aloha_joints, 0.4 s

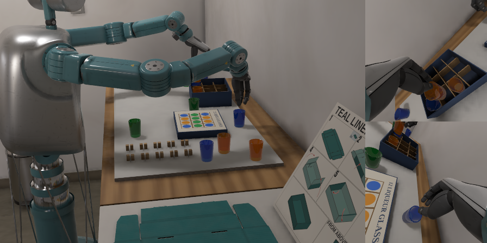R joints 88 42 -64 54 92 -69 -33, 663 -333 100, 0 0 -100, 77 63 0, 14, tips 15 33 124, 21 61 125, 4 61 125. L joints 98 8 -74 55 65 -70 26, 676 27 145, -3 1 -100, -93 36 3, 0, tips 15 -40 124, 21 -52 125, 4 -52 125. Torso joints 268. Base. Camera -140 -1726 613, 36 87 -34, 92 -39 -3
[1.709, 0.137, -1.287, 0.960, 1.134, -1.225, 0.450, 0.00, 0.015, -0.040, 0.124, 0.021, -0.052, 0.125, 0.004, -0.052, 0.125, 1.543, 0.738, -1.115, 0.944, 1.599, -1.197, -0.572, 0.14, 0.015, 0.033, 0.124, 0.021, 0.061, 0.125, 0.004, 0.061, 0.125, 0.268, 0.000, 0.000, 0.000]

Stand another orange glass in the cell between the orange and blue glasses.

[1.662, 0.125, -1.336, 0.923, 1.141, -1.168, 0.452, 0.00, 0.016, -0.053, 0.119, 0.020, -0.044, 0.122, 0.004, -0.048, 0.123, 1.517, 0.737, -1.114, 0.943, 1.597, -1.174, -0.581, 0.15, 0.015, 0.033, 0.124, 0.021, 0.061, 0.125, 0.004, 0.062, 0.125, 0.269, 0.000, 0.000, 0.000]
